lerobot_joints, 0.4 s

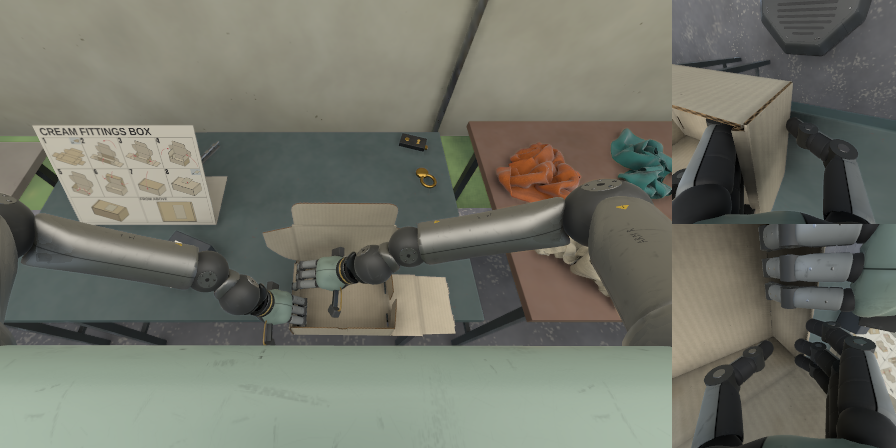R joints 61 29 -114 107 -16 -25 49, 374 66 884, 14 60 -79, -8 80 60, 24, tips 0 -22 145, 23 34 149, 0 20 147, -23 20 147. L joints 62 43 -124 114 -24 -29 47, 300 110 823, 5 -33 -94, 4 94 -33, 9, tips 0 11 142, 23 -15 146, 0 -15 146, -23 -15 145. Torso joints 903. Base. Head 0 60. Camera 119 0 1613, 50 0 -87, 0 -100 0
{"right_j1.pos": 60.7, "right_j2.pos": 29.3, "right_j3.pos": -113.9, "right_j4.pos": 106.6, "right_j5.pos": -15.9, "right_j6.pos": -24.7, "right_j7.pos": 48.9, "right_grip.pos": 19, "right_thumb_x.pos": 0.0, "right_thumb_y.pos": -21.7, "right_thumb_z.pos": 144.7, "right_index_x.pos": 23.0, "right_index_y.pos": 33.6, "right_index_z.pos": 148.7, "right_middle_x.pos": 0.0, "right_middle_y.pos": 20.2, "right_middle_z.pos": 146.7, "right_ring_x.pos": -23.0, "right_ring_y.pos": 19.6, "right_ring_z.pos": 146.6, "left_j1.pos": 62.2, "left_j2.pos": 43.2, "left_j3.pos": -124.0, "left_j4.pos": 113.6, "left_j5.pos": -23.6, "left_j6.pos": -29.2, "left_j7.pos": 47.3, "left_grip.pos": 7, "left_thumb_x.pos": 0.0, "left_thumb_y.pos": 11.5, "left_thumb_z.pos": 141.5, "left_index_x.pos": 23.0, "left_index_y.pos": -15.2, "left_index_z.pos": 145.6, "left_middle_x.pos": 0.0, "left_middle_y.pos": -15.0, "left_middle_z.pos": 145.5, "left_ring_x.pos": -23.0, "left_ring_y.pos": -14.5, "left_ring_z.pos": 145.3, "t1.pos": 903.1, "forward.pos": 0.0, "left.pos": 0.0, "turn_left.pos": 0.0, "pan.pos": 0.1, "tilt.pos": 60.1}

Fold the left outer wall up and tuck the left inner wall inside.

{"right_j1.pos": 59.9, "right_j2.pos": 28.6, "right_j3.pos": -114.7, "right_j4.pos": 105.3, "right_j5.pos": -15.9, "right_j6.pos": -26.1, "right_j7.pos": 48.0, "right_grip.pos": 19, "right_thumb_x.pos": 0.0, "right_thumb_y.pos": -21.8, "right_thumb_z.pos": 144.7, "right_index_x.pos": 23.0, "right_index_y.pos": 0.4, "right_index_z.pos": 140.3, "right_middle_x.pos": 0.0, "right_middle_y.pos": 19.7, "right_middle_z.pos": 146.7, "right_ring_x.pos": -23.0, "right_ring_y.pos": 19.4, "right_ring_z.pos": 146.5, "left_j1.pos": 62.2, "left_j2.pos": 43.1, "left_j3.pos": -124.0, "left_j4.pos": 113.5, "left_j5.pos": -23.8, "left_j6.pos": -29.1, "left_j7.pos": 47.5, "left_grip.pos": 11, "left_thumb_x.pos": 0.0, "left_thumb_y.pos": 14.8, "left_thumb_z.pos": 142.5, "left_index_x.pos": 23.0, "left_index_y.pos": -16.9, "left_index_z.pos": 145.7, "left_middle_x.pos": 0.0, "left_middle_y.pos": -16.7, "left_middle_z.pos": 145.6, "left_ring_x.pos": -23.0, "left_ring_y.pos": -16.1, "left_ring_z.pos": 145.5, "t1.pos": 902.2, "forward.pos": 0.0, "left.pos": 0.1, "turn_left.pos": 0.0, "pan.pos": 0.1, "tilt.pos": 60.0}
